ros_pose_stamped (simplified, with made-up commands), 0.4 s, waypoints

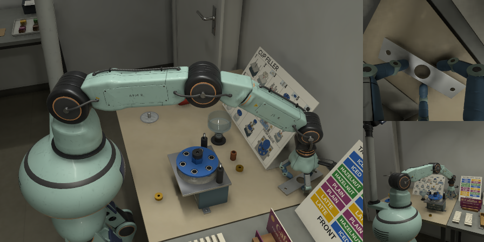R 668 -224 810, 14 4 -99, -96 -25 -14, 57, tips 0 -38 139, 31 18 137, -31 18 137. Base. Camera 51 -893 1727, 22 75 -62, 96 -29 -2
pose: {position: {x: 0.6685, y: -0.2244, z: 0.8099}, orientation: {x: -0.789, y: 0.610, z: -0.043, w: 0.056}}
gripper: {position: 0.0567}
thumb: {thumb_x: 0.0000, thumb_y: -0.0384, thumb_z: 0.1395}
index: {index_x: 0.0307, index_y: 0.0176, index_z: 0.1369}
middle: {middle_x: -0.0306, middle_y: 0.0175, middle_z: 0.1368}
base: {forward: 0.0000, left: 0.0000, turn_left: 0.000}

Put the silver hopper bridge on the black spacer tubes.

pose: {position: {x: 0.6675, y: -0.2246, z: 0.8010}, orientation: {x: -0.789, y: 0.610, z: -0.042, w: 0.056}}
gripper: {position: 0.0061}
thumb: {thumb_x: 0.0000, thumb_y: -0.0150, thumb_z: 0.1282}
index: {index_x: 0.0056, index_y: 0.0029, index_z: 0.1244}
middle: {middle_x: -0.0049, middle_y: 0.0034, middle_z: 0.1245}
base: {forward: 0.0002, left: 0.0000, turn_left: 0.000}
